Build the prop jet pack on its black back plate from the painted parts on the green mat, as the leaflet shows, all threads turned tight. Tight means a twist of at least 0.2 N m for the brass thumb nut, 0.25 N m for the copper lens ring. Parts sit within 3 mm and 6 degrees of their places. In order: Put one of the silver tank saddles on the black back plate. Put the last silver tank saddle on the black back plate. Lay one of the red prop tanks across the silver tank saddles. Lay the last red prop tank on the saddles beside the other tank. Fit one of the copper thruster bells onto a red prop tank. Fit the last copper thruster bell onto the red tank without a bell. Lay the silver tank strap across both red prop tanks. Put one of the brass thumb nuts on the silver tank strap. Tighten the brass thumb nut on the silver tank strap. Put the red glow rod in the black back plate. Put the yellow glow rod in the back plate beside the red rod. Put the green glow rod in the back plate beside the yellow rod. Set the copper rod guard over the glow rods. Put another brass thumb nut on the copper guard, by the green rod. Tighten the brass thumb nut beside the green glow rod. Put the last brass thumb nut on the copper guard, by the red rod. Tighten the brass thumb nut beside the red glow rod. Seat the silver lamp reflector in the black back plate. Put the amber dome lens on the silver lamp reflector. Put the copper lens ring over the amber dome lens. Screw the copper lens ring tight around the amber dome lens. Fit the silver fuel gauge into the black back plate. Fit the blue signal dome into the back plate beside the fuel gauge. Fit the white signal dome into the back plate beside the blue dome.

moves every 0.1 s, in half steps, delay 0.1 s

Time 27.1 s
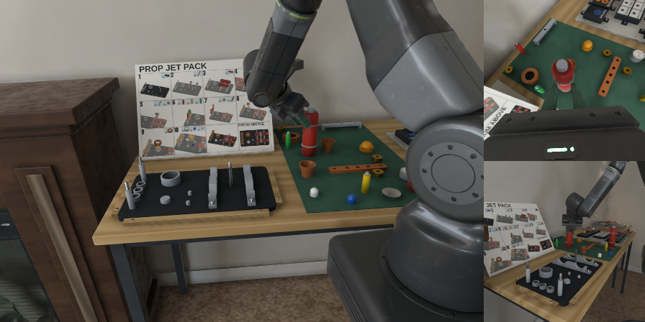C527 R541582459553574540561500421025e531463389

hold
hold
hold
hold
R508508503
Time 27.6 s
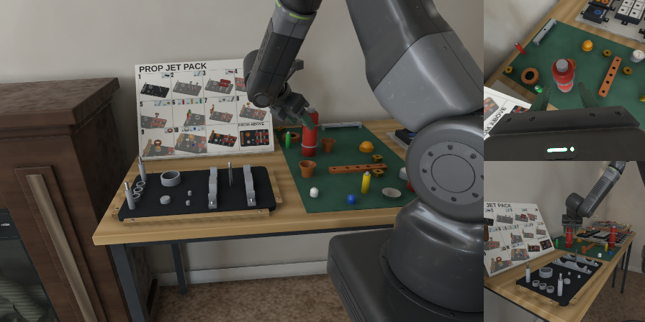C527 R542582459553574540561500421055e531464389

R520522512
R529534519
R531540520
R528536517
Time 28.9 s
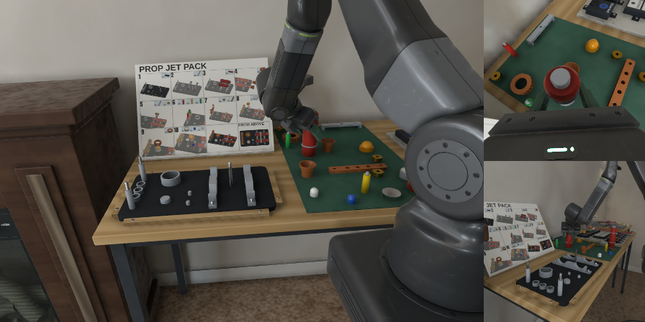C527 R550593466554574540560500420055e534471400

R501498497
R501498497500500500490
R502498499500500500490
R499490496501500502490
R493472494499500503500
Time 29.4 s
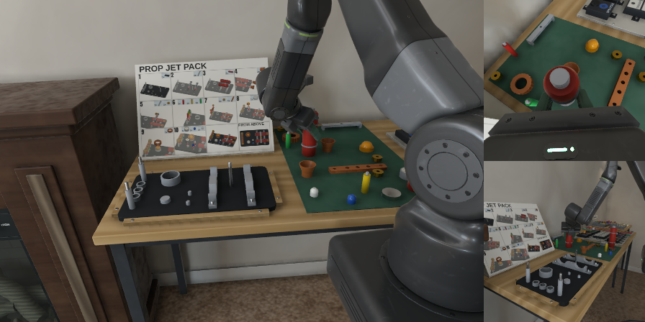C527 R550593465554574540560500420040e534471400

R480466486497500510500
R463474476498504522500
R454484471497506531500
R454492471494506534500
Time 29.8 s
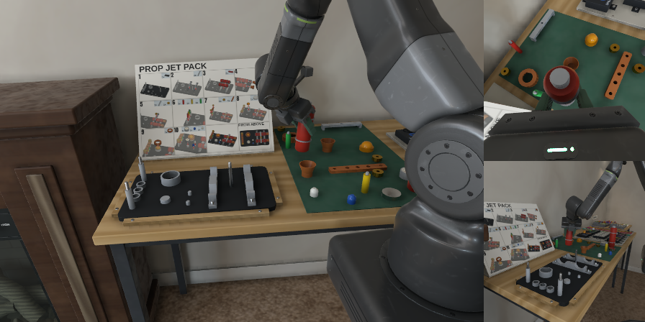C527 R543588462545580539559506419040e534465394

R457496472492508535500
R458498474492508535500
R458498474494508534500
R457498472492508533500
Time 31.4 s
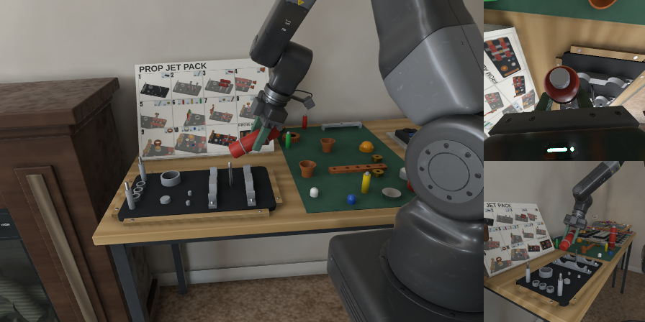C527 R505587439460591510519519404040e541456383

R459502473483508533500
R459506473481506533500
R459512471480506531500
R459518471482506531500
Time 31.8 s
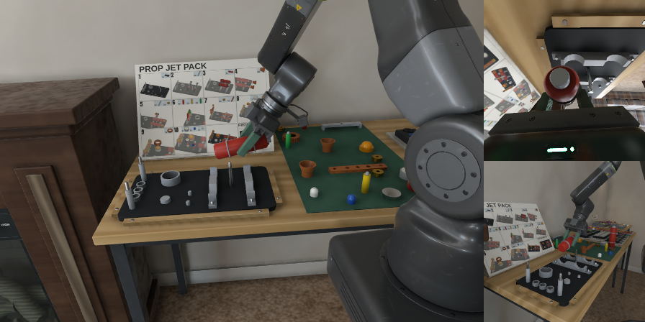C527 R494588433437578501509508401040e542459388

R467526476486504525500
R481534484491502514500
R492530490
R498514494499500503500
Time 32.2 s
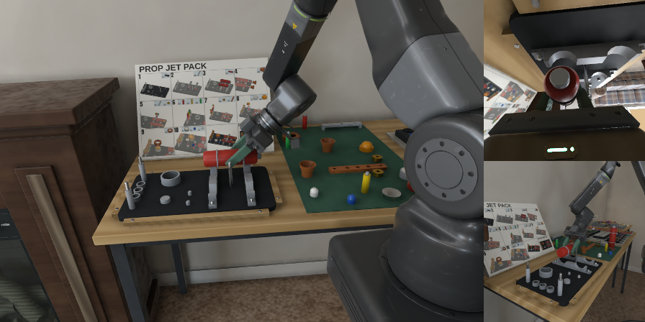C527 R488594429427568496506501400040e541466397

hold
hold
hold
R501500497
R501506497
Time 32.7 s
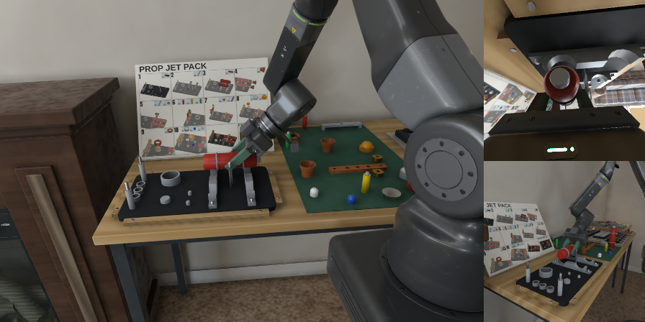C527 R488596429426567496506500400040e540468399

R501510497
R501510497499500498500
R501508497
R501508497
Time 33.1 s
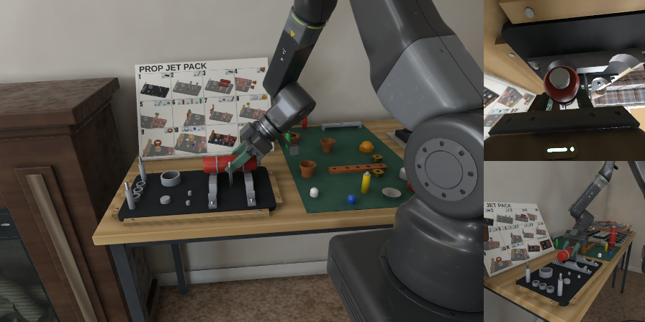C527 R488598428426568496506500400040e539469400

R502510499
R502510499
R502510499
R501510497
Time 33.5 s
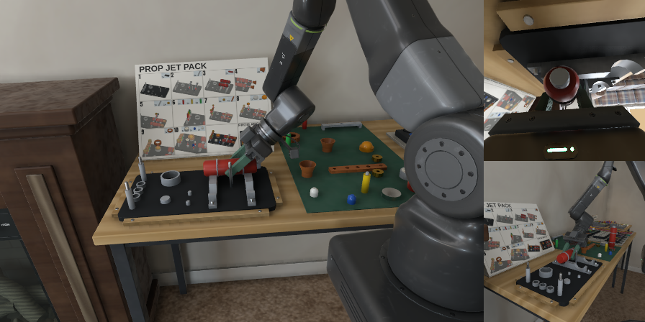C527 R488601428427568496506500400040e539471402

R501506497
R501502497
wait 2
R502500499500500500510
R502500499500500500509
hold
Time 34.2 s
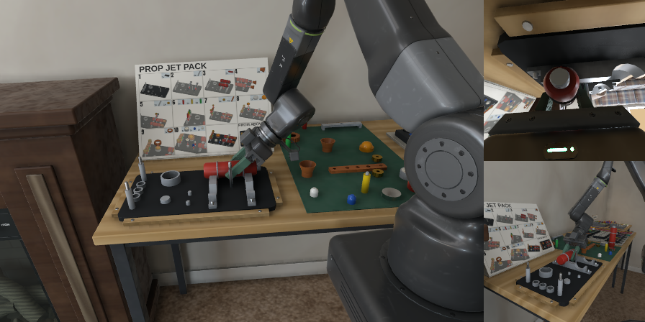C527 R488602428426568496506500400040e538472403

hold
hold
hold
R506488498
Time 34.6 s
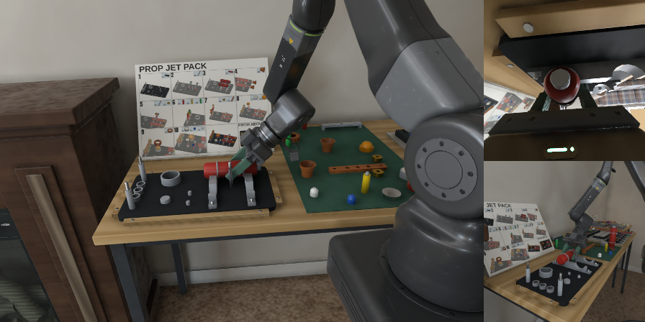C527 R488602429427568496506500400049e538472403

R514464499
R531444497
R554434494500500494500
R570444492499500486500
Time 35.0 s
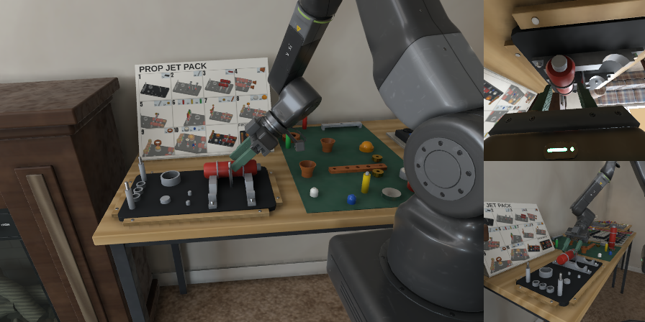C527 R493594428427568496506500400049e542467399

R575466488497502475500
R576484485495502465500
R576492485496502463500
R574494486498502462500
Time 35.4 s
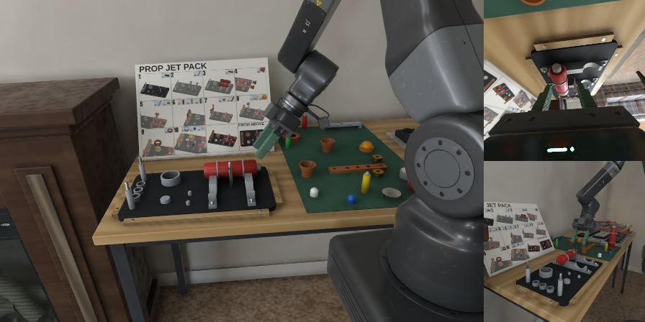C527 R509587426442581495504496400049e548456387

R574496486498502462500
R576496485495504461500
R576496485495504461500
R576498485498502462500
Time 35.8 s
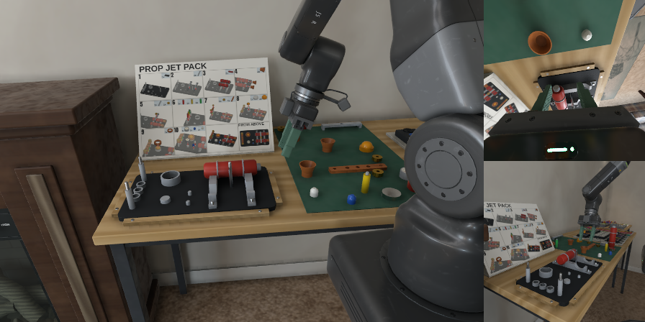C527 R525586423467594494500493400049e550451379

R576496485498502462500
R576496485498504462500
R576494485498504462500
R576494485498502462500
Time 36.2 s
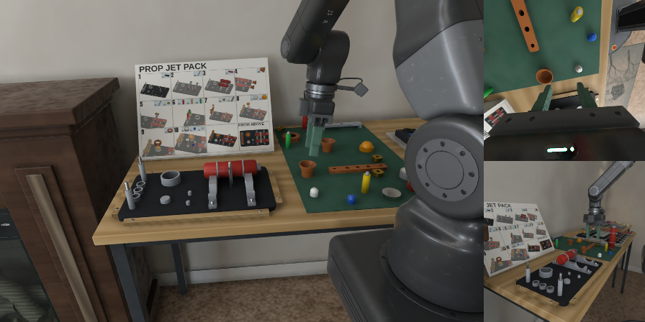C527 R542585421493599493496492400049e551449374

R576494485500502461500
R576494485500504461500
R576492485498504462500
R576492485498502462500
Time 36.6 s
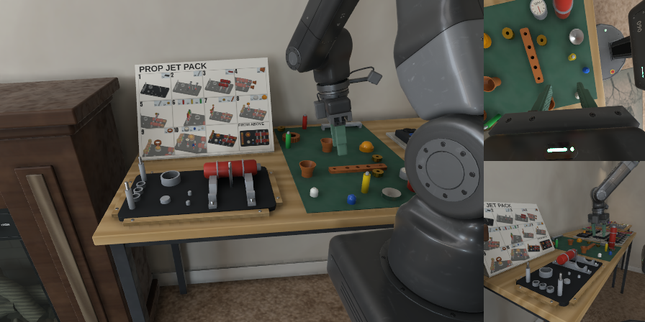C527 R558583418521597492492494401049e551449373

R576490485500502461500
R575490484501502463500
R573492484501502463500
R576492485501502463500
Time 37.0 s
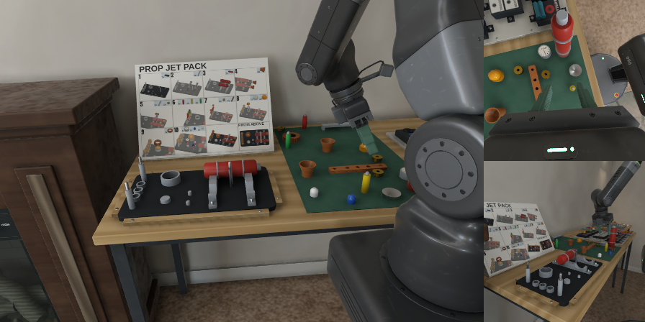C527 R573582415544590491489496401049e551450375

R580494486501502465500
R576498485502502471500
R561508487
R541510490500500494500
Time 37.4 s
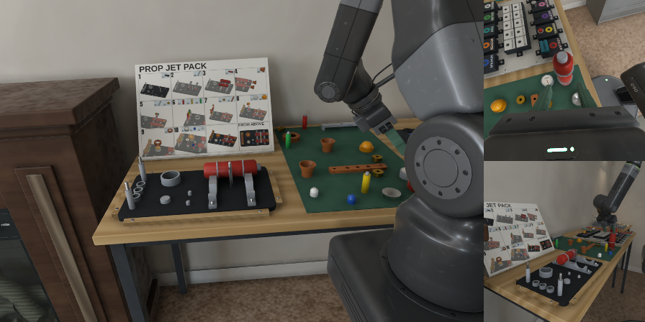C527 R591581412565575491486500401049e552453382

R519506495
hold
hold
hold
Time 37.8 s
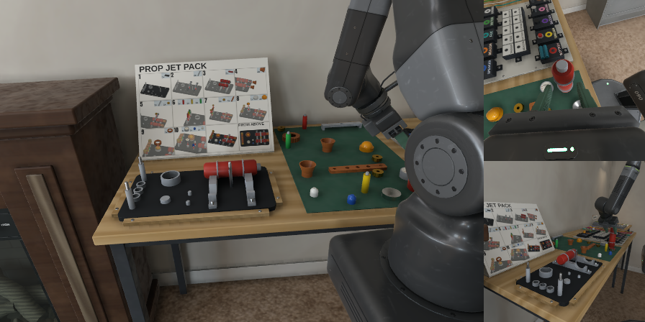C527 R595582412567574491486500401049e554454385

hold
R516514496500500500506
R530532495
R536540494
R536538494
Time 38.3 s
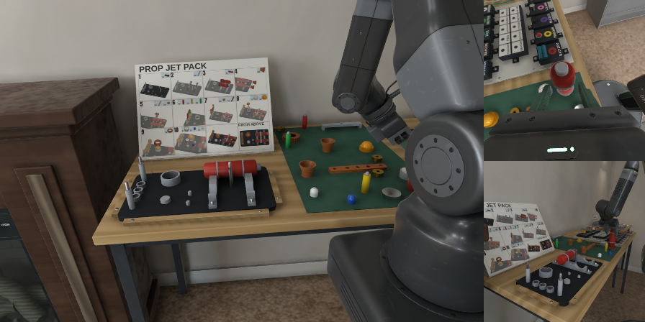C527 R598586411567574491486500401055e556456389

R529532493
R519522495
R509510496
hold
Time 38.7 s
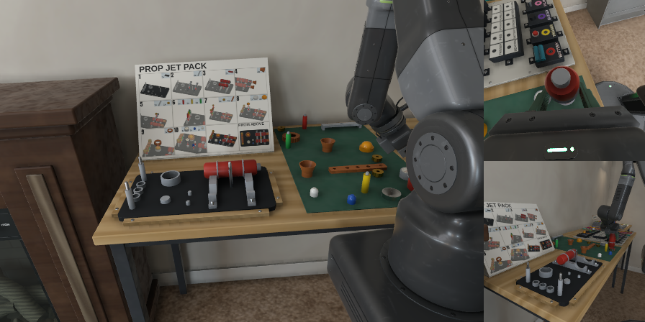C527 R605593410567574490486500401055e561461397

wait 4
R499500498
hold
hold
hold
R499498498500500500460
R499498498500500500460
R500500500500500500460
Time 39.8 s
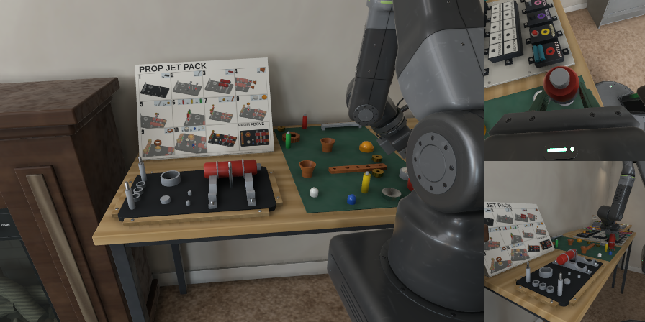C527 R605593410567574491486500401055e561461397

R500500500
R499500498503500501460
hold
R497488499500500500500
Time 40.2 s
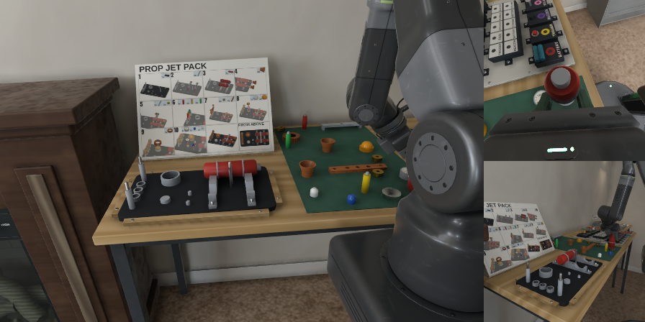C527 R605593410566574491486500401040e561461397

R493470498
R478454498500500506500
R452444497500500515500
R432446496499498524500
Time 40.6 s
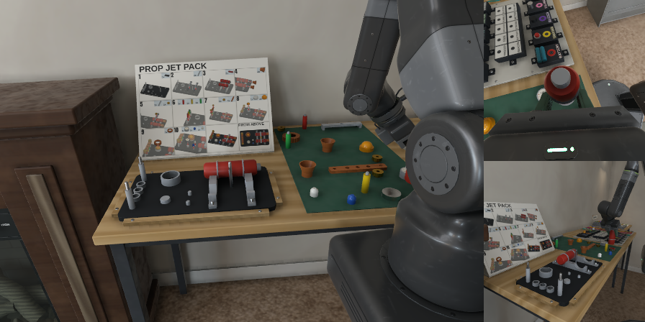C527 R601586410564577491487500401040e560456390

R423456496499498530500
R419466497499498535500
R416474499499498537500
R414482499500498539500
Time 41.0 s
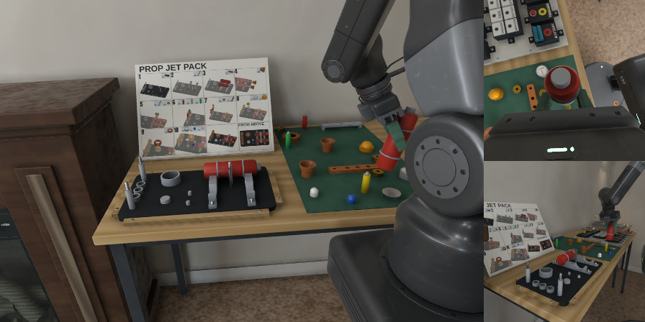C527 R584577410544589492489496401040e558446370

R411490498500498539500
R411496498499498537500
R409502499499496537500
R409506499501496536500
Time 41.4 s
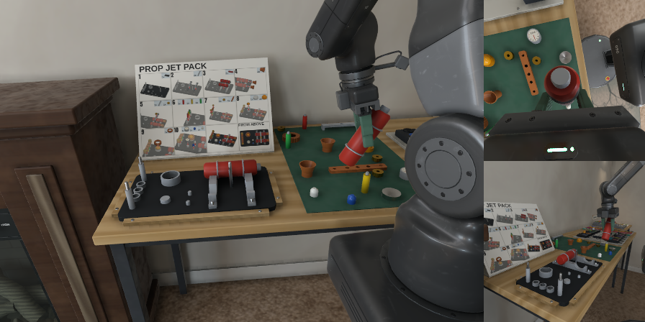C527 R567575409522597492492494401040e558443361

R411508498502498538500
R411512498500498539500
R412514500502498538500
R412516500502498538500
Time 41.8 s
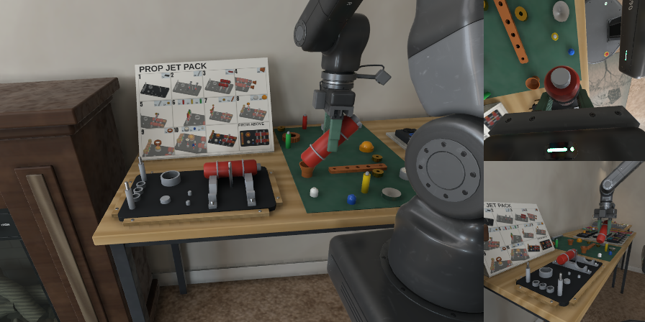C527 R544577409491599493497493400040e557443360

R413516497501498536500
R414518499501498536500
R414518499504498537500
R416518499504498537500
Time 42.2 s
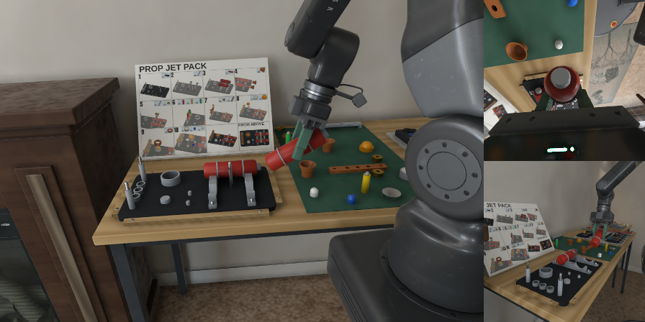C527 R527581408468594494501494400040e553445364

R418518498502498538500
R418520498502496538500
R418522498504498537500
R418526500503498535500
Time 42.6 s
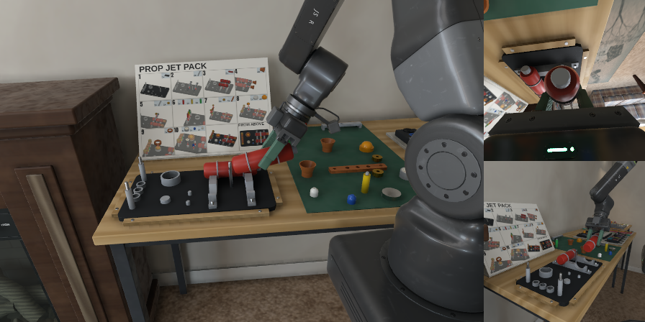C527 R508585408443582495505497400040e549450375

R418532500503498531500
R434538500502500521500
R461540498500500511500
R483532496500500504500
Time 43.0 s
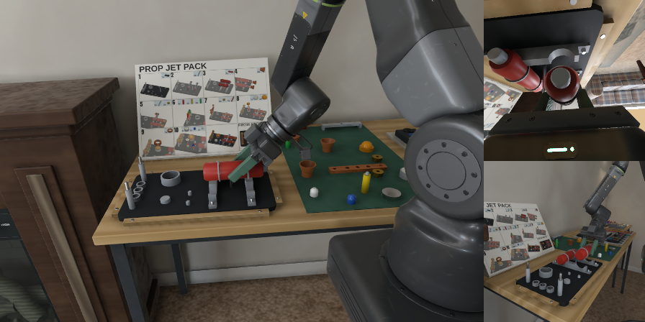C527 R490592408427568496506500400040e541459389

hold
hold
hold
hold
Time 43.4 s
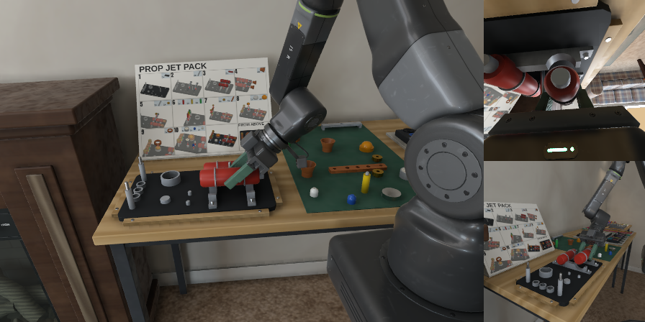C527 R488595407426567496506500400040e539463393

R502500499
R504500499
hold
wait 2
R502502499
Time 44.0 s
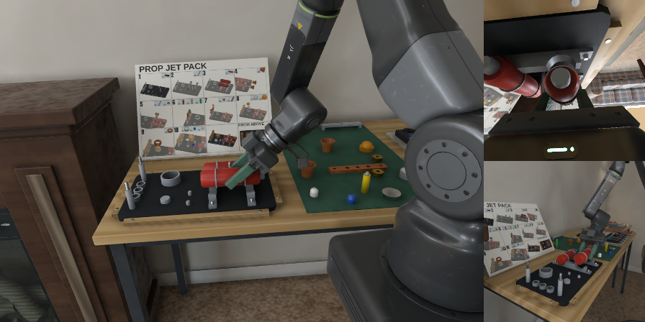C527 R489596407426567496506500400040e539463393

R502506499
R502508499
R501508497
R501510497
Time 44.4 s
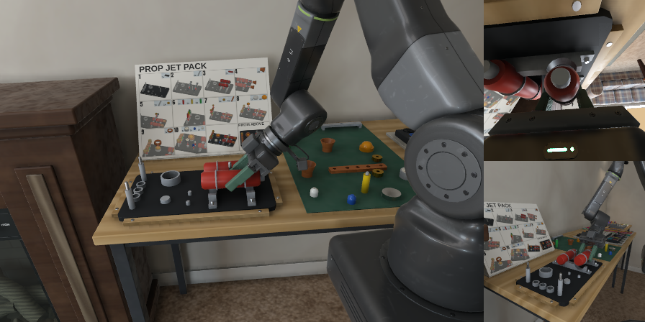C527 R489597408426567496506500400040e539465395

R501510497
R502510499
R502510499
R501510497
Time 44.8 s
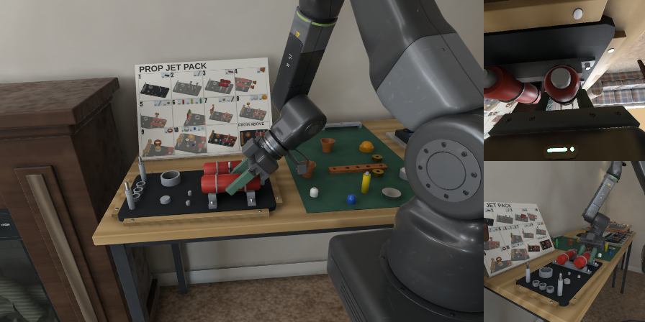C527 R489600408426567496506500400040e538467397

R501510497
hold
R501498497
hold
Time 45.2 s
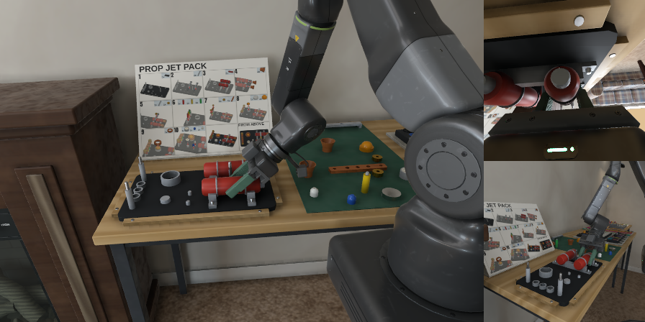C527 R489602407426567496506500400040e537468399

hold
R502498499
hold
hold
R501498497500500500510
R501498497500500500508
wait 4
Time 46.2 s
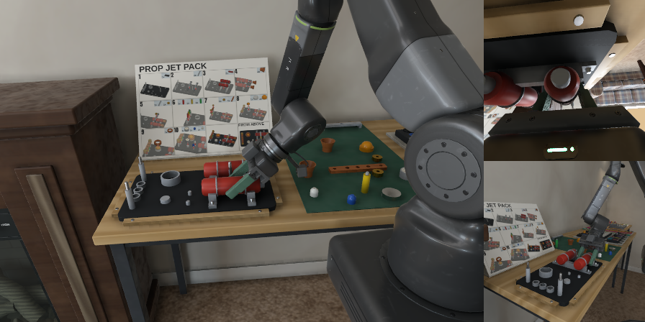C527 R489601407426567496506500400048e537468398

hold
R508486499
R517464500
R533446508501500497500
R547440522502500493500
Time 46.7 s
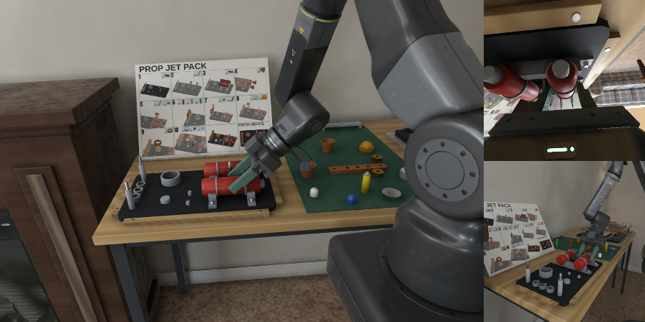C527 R490598408426567496506500400048e539465396

R556454534502500484500
R555480543502498473500
R553496548503498464500
R551502549504500462500
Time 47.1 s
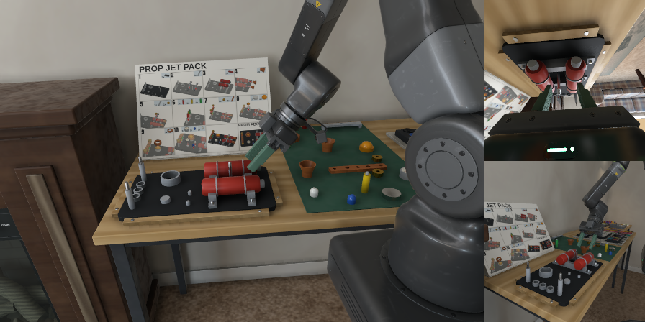C527 R503589416437578496507501400048e547456385

R551502549505500464500
R551504549503500464500
R551504549503500464500
R551504549505498464500
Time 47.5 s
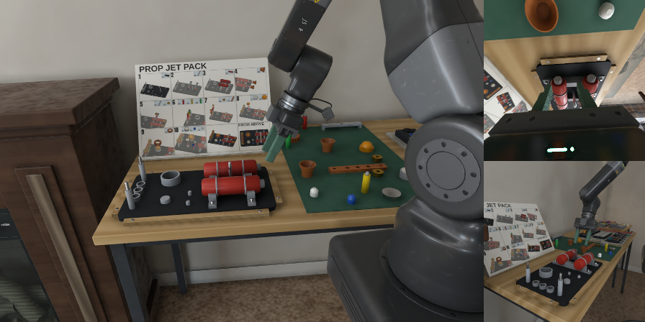C527 R514589427460592498507501400048e546454382

R551504549505498464500
R552506551504500462500
R553506548503500463500
R551504549503498464500
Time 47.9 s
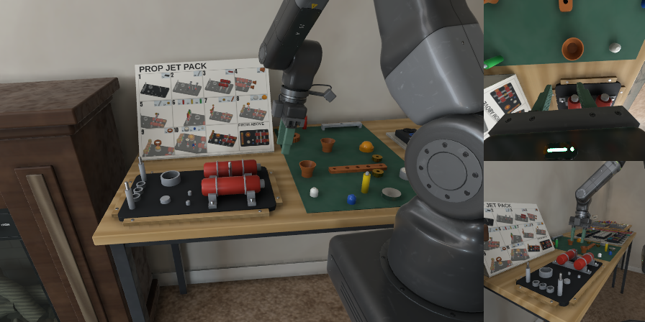C527 R526590438486599501509502400048e543456384

R553502548503498464500
R553502548504498462500
R552502546504498462500
R550502547503498464500
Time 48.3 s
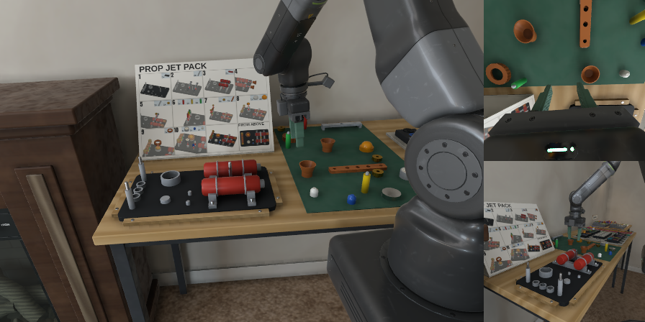C527 R537590449513599503511502401048e541460389

R552502546503498464500
R555502547503500463500
R556502549501500465500
R556506551502498467500
